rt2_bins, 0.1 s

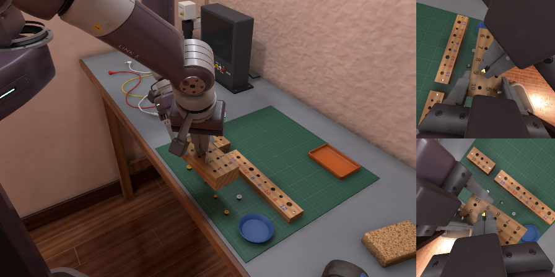R 408 266 142, -9 36 -93, 97 25 0, 5. L 385 282 119, 50 -30 -81, -51 -86 0, 59. Camera 617 -199 549, -31 73 -61, 92 39 1

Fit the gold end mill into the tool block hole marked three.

0 128 128 132 128 128 128 238 128 128 128 128 128 128 121
